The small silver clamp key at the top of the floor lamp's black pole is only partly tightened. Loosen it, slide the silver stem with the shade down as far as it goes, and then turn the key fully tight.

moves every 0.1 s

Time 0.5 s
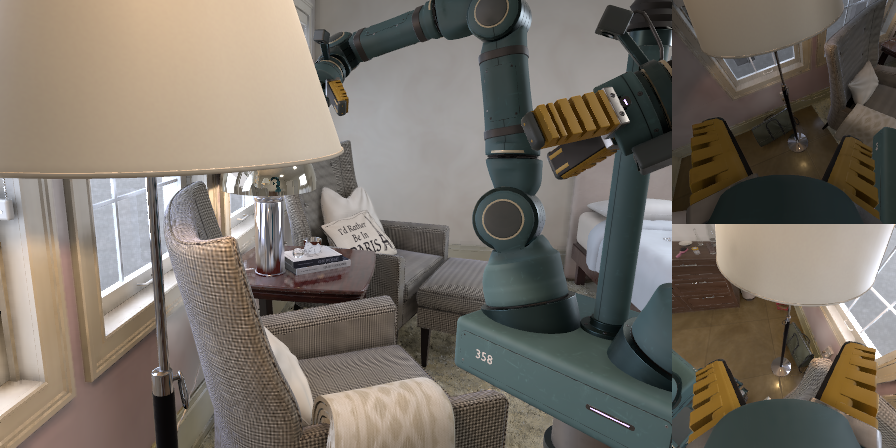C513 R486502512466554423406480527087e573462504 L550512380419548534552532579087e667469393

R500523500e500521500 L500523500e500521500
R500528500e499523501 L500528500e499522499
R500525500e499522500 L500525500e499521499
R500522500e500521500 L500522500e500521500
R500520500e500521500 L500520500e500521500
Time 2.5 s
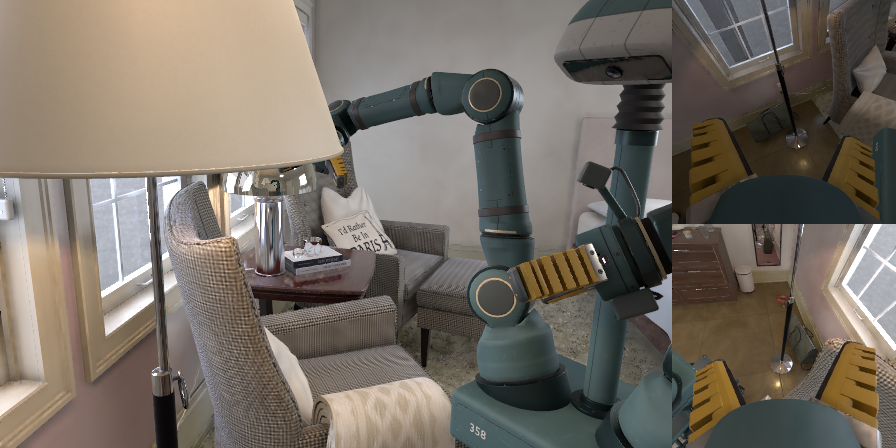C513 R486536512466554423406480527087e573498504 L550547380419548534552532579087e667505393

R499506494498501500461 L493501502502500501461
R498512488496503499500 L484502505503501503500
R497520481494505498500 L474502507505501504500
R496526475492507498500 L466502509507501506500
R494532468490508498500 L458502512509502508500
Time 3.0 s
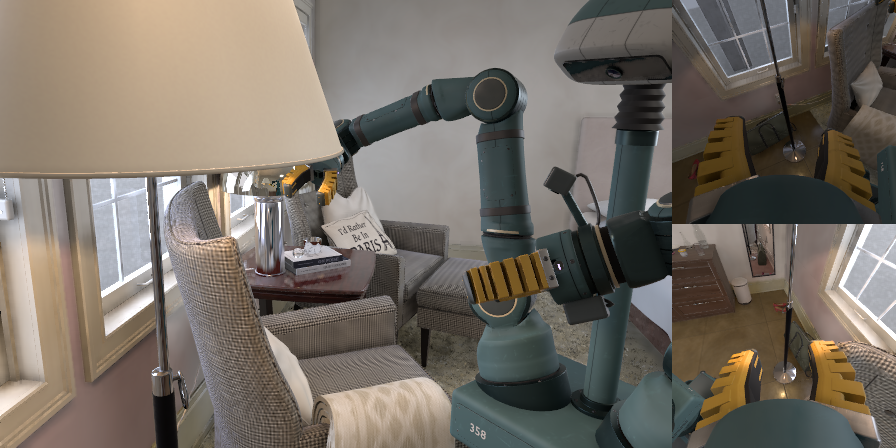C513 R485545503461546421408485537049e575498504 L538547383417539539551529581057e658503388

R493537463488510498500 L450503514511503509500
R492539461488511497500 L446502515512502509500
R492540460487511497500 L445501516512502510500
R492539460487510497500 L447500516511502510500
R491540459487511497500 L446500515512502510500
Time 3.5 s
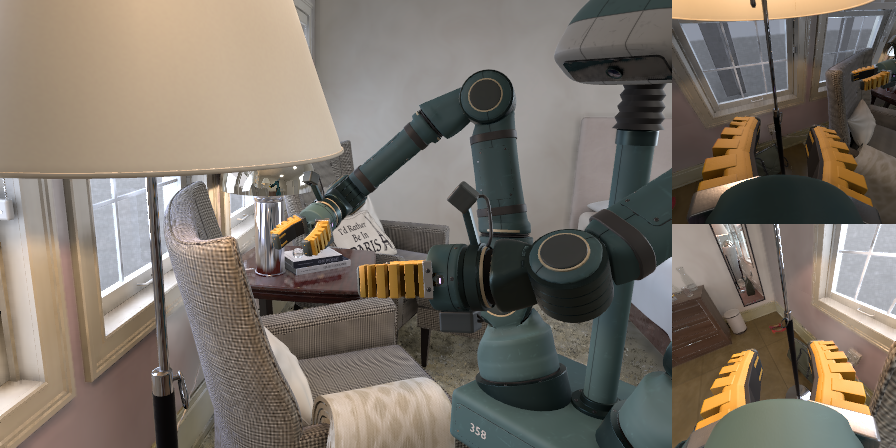C513 R480566482448530420416500555049e571499506 L511548392414517549552520583049e630501381

R490538459487511497500 L446498515512502510500
R490537460487511497500 L447497515512502511500
R488537460488510497500 L448495516512503511500
R486538458487511497500 L446493516512503510500
R484536458487511497500 L446491517512502510500
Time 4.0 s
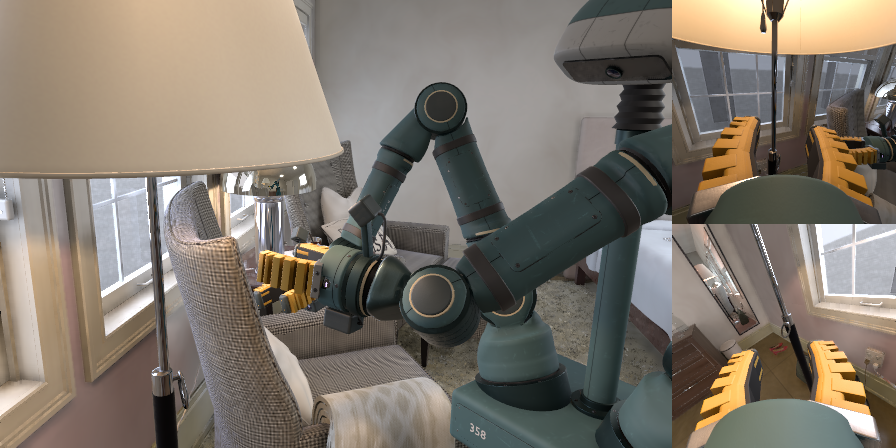C513 R473586460434515426429519568049e550505511 L483546401416492554553511584049e600509379

R484534459487511498500 L448488517512502510500
R482533457487511498500 L449485518512502510500
R479532458488511497500e438541489 L451483518512502510500
R480526463489510497500 L458483517511502509500
R483519471491508498500 L467484514509502507500
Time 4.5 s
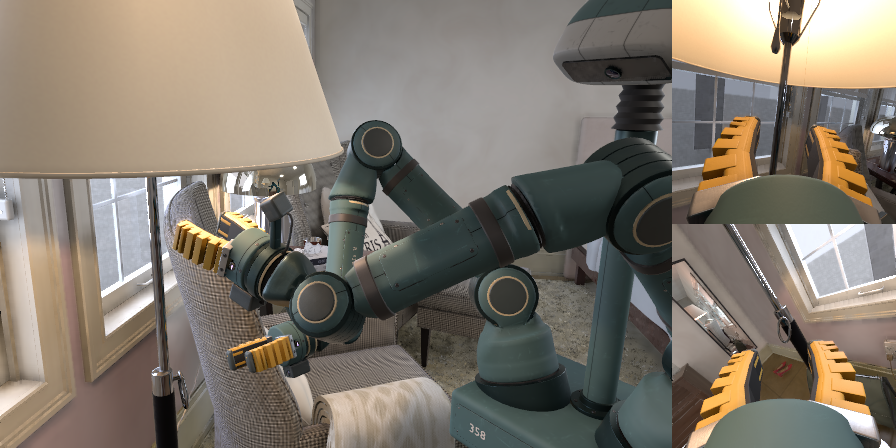C513 R463601440422504438443537573049e518523507 L458539411422468553555502583049e577522382

R486512478493506499500 L476487510506501506500
R489509484495504500500 L482491507505501504500
R493505492497502500500 L491495504
L498497502501500501500
hold
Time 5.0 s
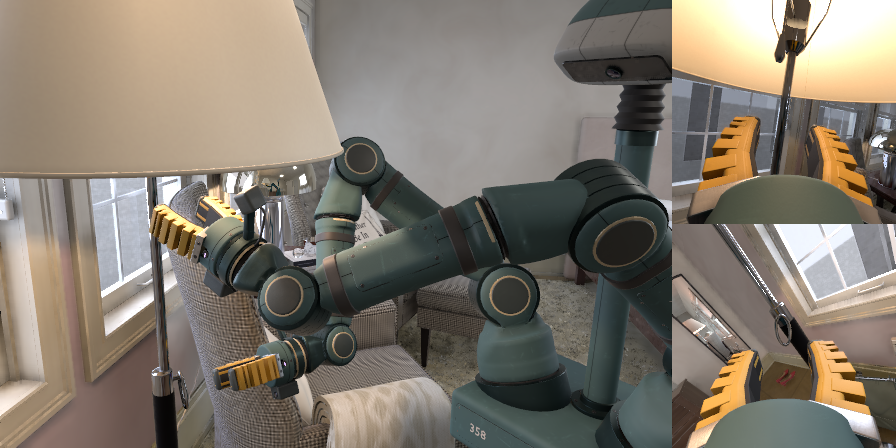C513 R459605434419500441447542574049e510531503 L452535413424461552556500583049e569528384

hold
R494499497 L494499503
R488498492 L488497507
R481498486 L481494513
R476498483 L477492516e483512517
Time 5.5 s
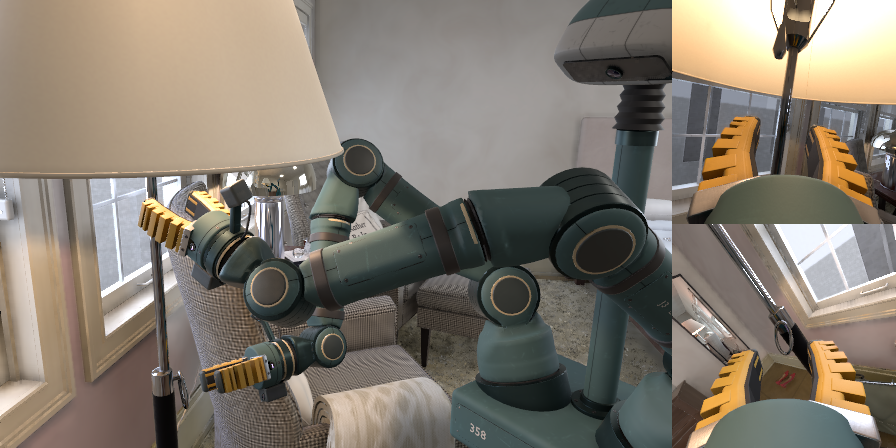C513 R453604430419500441447542574049e509532501 L446533417424461552556500583049e566530386

R477499483499499499500 L478491515
R481500486 L482492512
R486500489 L487493508
R491499492 L491495506
R495499496 L495497503
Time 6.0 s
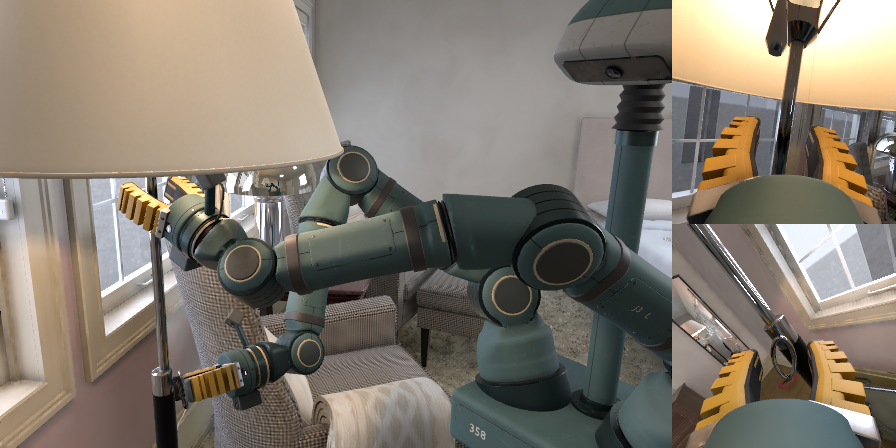C513 R445603424420500441446543573049e506535498 L439530422424461552556500583049e560536393

hold
L500500500
R501500500500500500461 L501500500500500500460
L501500500500500500460
R500500500 L500500500500500500460
hold
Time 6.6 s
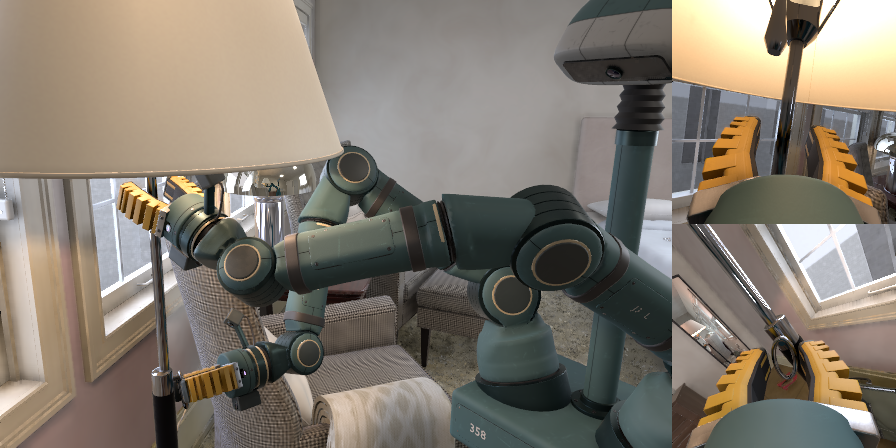C513 R445604424419500441447543573023e506535498 L439530422424461552556500583044e559536393

L500500500500500500460
L500500499500500500479
L500500501
hold
hold
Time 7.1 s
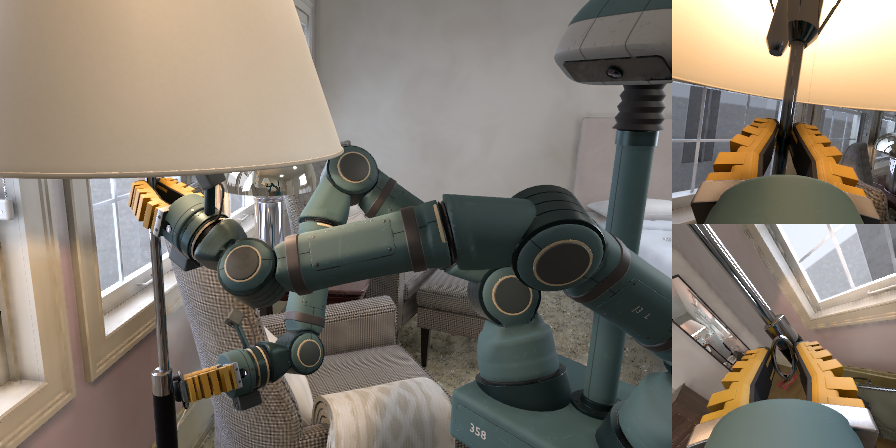C513 R445604425419500441447543573022e506535498 L439530422424461552556500583011e559536393

R499500499 L499499501
R500500500
L500499501
hold
hold
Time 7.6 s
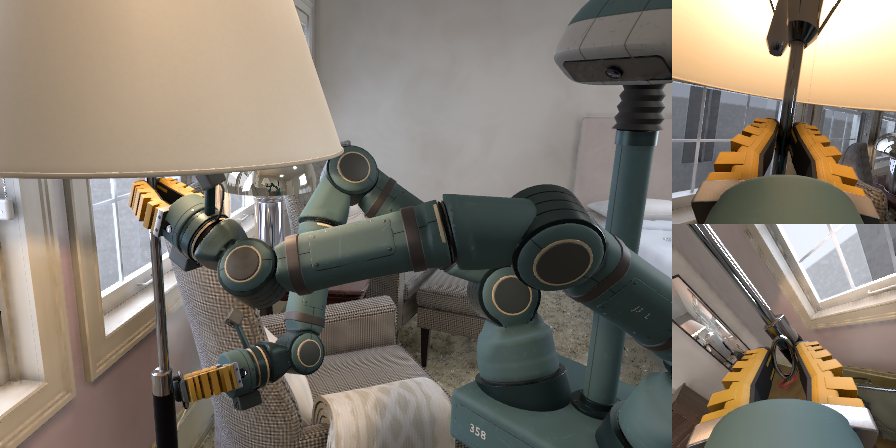C513 R445604425419500441446543573022e506535498 L439530422424461552556500583010e560536393

R500499499497500498500
R501499499494500495500
R501499498490500492500
R501498498487500490500
R501498498485500489500
